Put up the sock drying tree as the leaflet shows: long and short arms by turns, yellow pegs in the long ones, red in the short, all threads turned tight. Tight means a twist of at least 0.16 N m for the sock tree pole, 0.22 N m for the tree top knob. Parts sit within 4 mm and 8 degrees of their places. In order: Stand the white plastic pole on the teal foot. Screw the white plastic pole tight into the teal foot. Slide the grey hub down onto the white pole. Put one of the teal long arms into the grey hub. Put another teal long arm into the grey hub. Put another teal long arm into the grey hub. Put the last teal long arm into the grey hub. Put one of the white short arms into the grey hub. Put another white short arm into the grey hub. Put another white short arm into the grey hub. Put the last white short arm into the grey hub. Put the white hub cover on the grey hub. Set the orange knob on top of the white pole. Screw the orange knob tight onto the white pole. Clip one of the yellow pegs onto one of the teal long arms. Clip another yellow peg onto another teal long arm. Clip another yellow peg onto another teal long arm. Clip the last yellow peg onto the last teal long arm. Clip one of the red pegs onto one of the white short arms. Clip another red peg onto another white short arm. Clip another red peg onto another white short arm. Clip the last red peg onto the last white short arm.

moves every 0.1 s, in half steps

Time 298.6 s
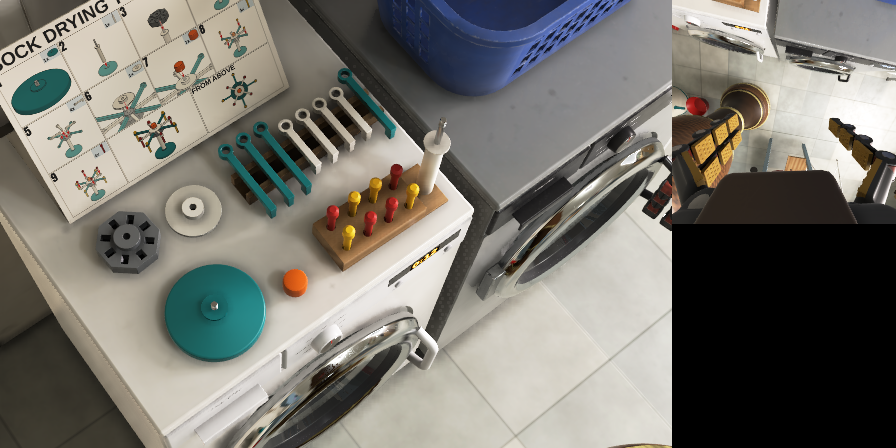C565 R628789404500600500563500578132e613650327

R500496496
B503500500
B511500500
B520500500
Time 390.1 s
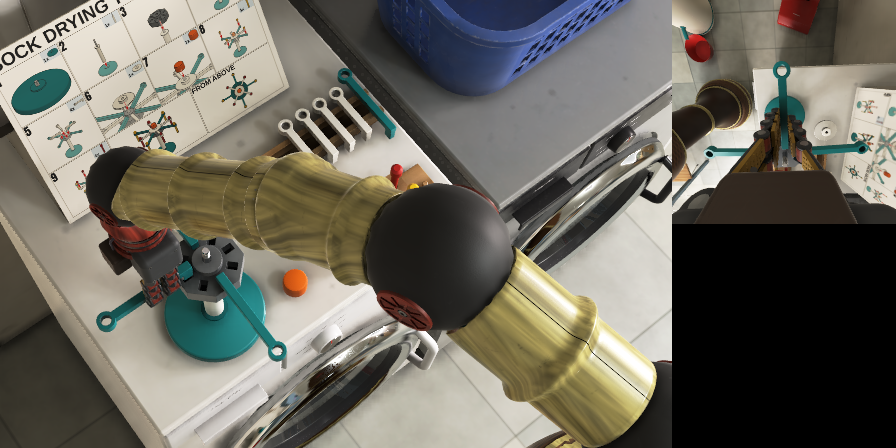C565 R458807372500600500438500579011e530674327

R504506500
R504506500
R504496500
hold
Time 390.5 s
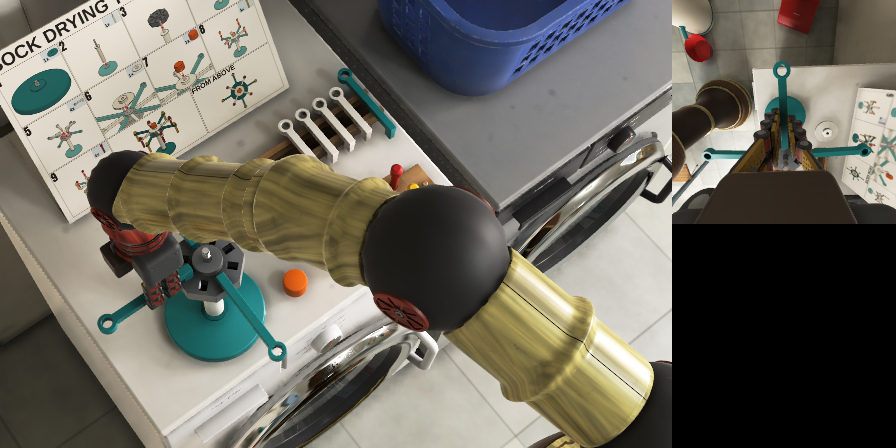C565 R458808372500600500438500579011e529675327

hold
hold
hold
hold
R504496500498502500500
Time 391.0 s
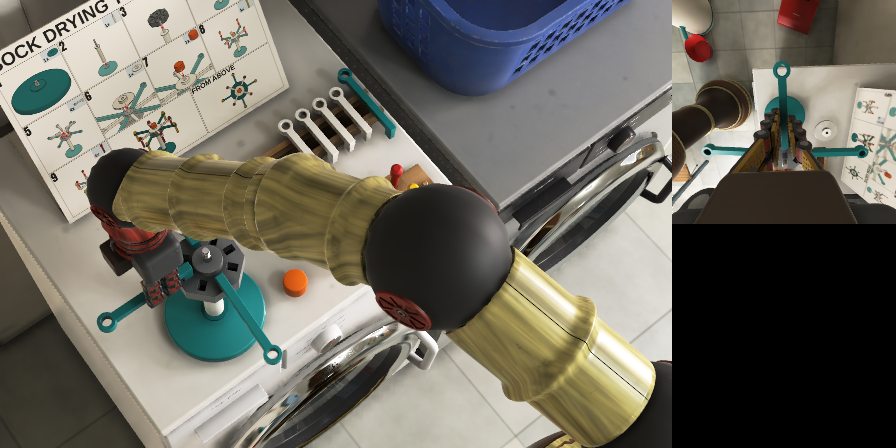C565 R458807372500600500438500579011e530674327

R502492502498508500500
R500492504500510500500
R500498504
R502504500
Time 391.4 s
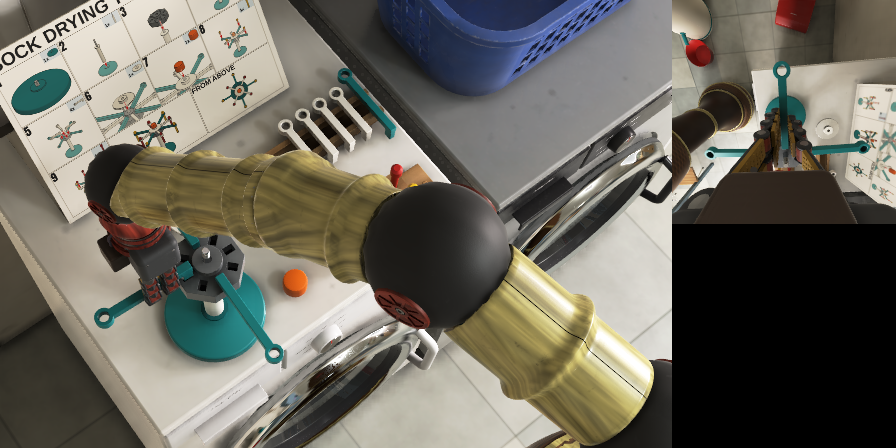C565 R458807373500600500442500582011e529675327

R502506500
R504506500
R504506500
R504506500
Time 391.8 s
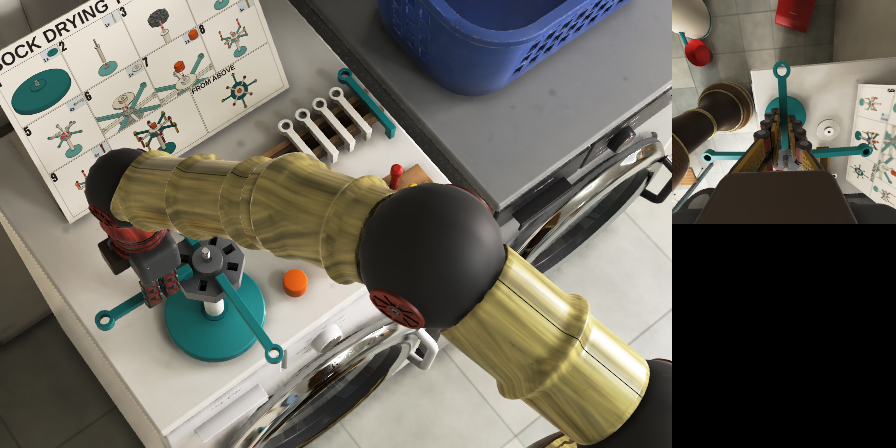C565 R458809373500600500442500582011e529676328

R504506500
R504506500
R504506500
R504504500
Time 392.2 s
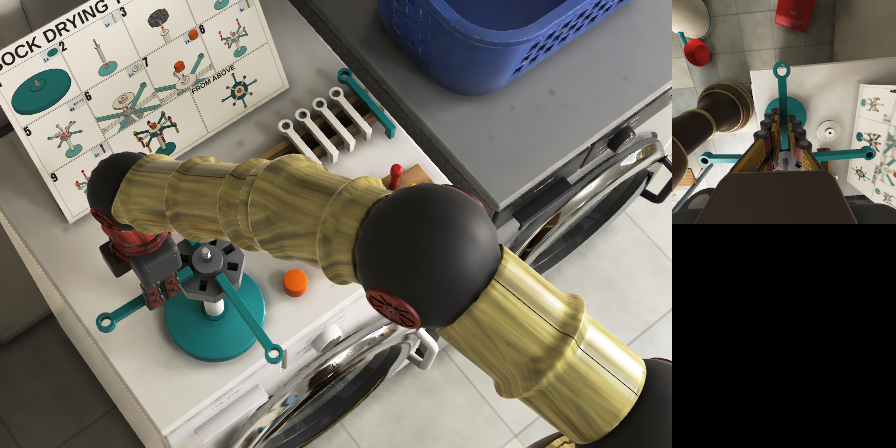C565 R458811373500600500442500582011e528677328

hold
hold
R504498500500500502511
hold
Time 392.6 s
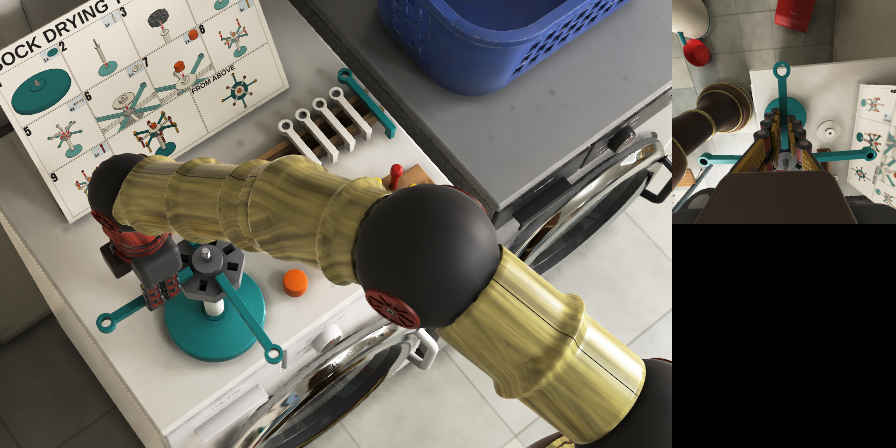C565 R458811373500600500442500582011e528677328

hold
hold
hold
hold
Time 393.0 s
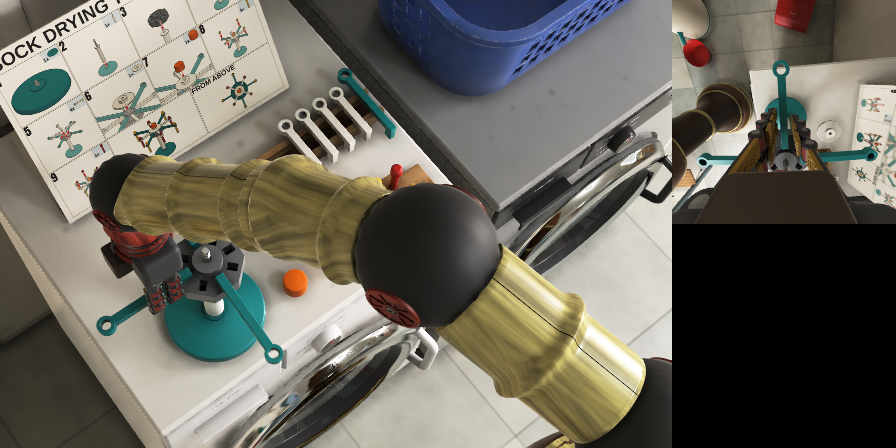C565 R458812373500600500442500582022e528677328

hold
hold
R502488500
R502466500
R506440506500504500500
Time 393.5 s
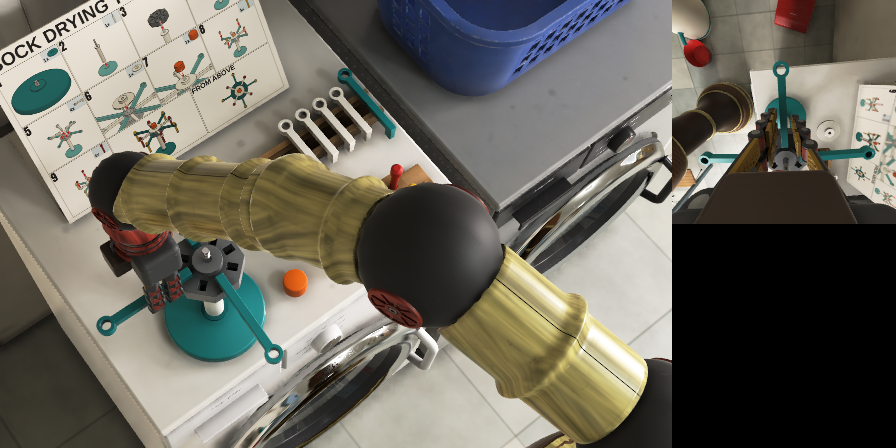C565 R458809373500600500442500582022e529676328

R517422517500508500500
R534422534500516500500
R550436558500526500500
R566462581498536498500
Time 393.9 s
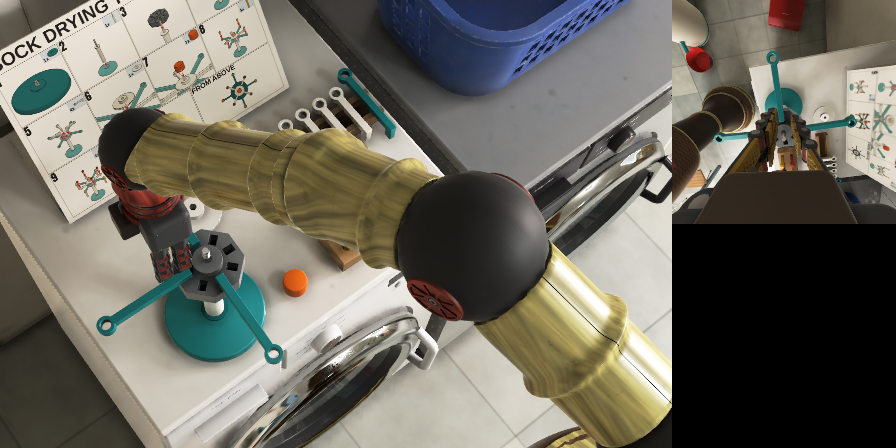C565 R463794379499600500452499588022e536668328

R577492596498544498500
R583514604500546500500
R585526602500546500500
R585532600500546498500
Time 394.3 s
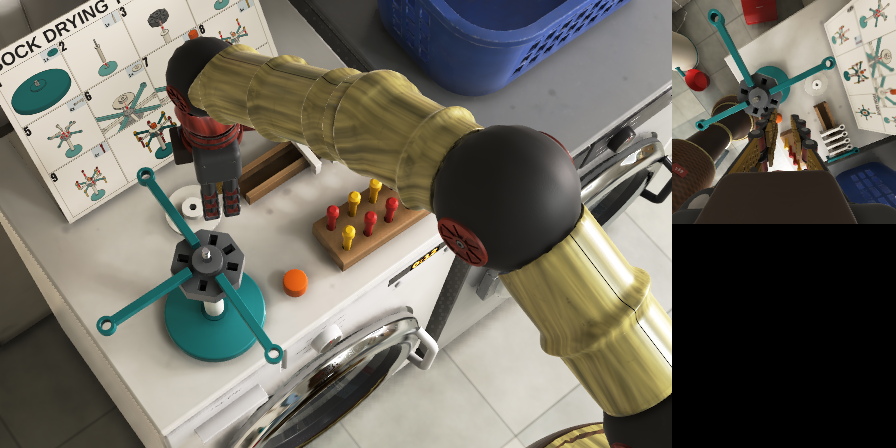C565 R479796401499600499482501598022e543670338

R583538598502546498500
R581546598502546498500
R581552596502546500500
R578556594502544500500
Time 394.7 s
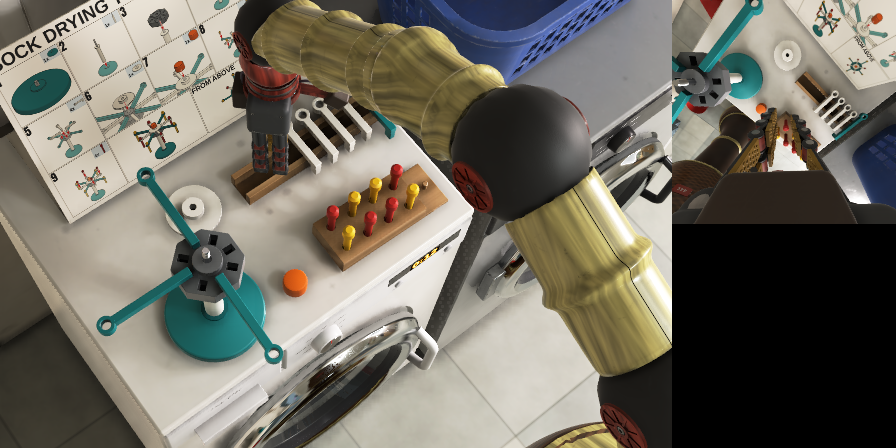C565 R496806421500600499516501599022e548678351

R576560592504542498500
R574566589504542498500
R572570585502540500500
R570572585502540500500
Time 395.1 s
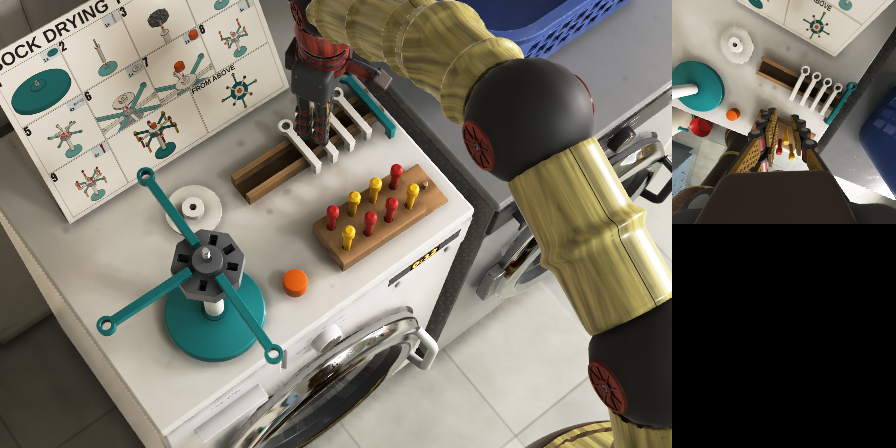C565 R510818439500600499542501591022e553690365

R570574585502540498500
R568578583504540498500
R566580581504538500500
R561574573504534500500
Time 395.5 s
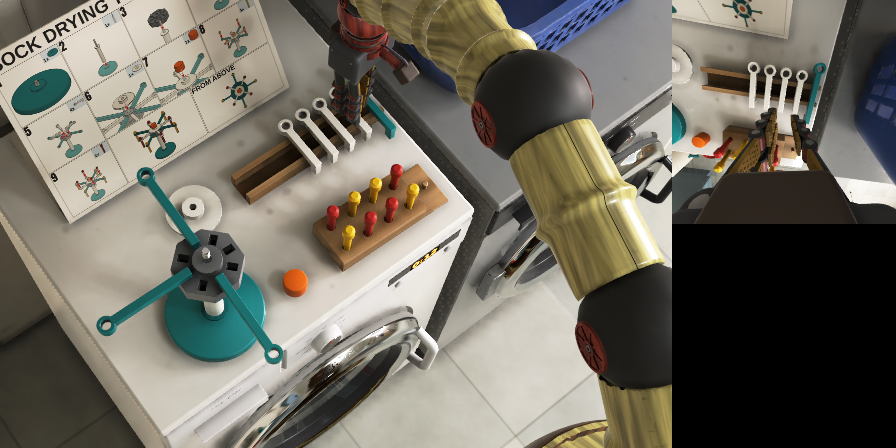C565 R526836459500600499568501573022e559708379

R550564558502528500500
R533550540504520500500
R519534519504512498500
R506518506
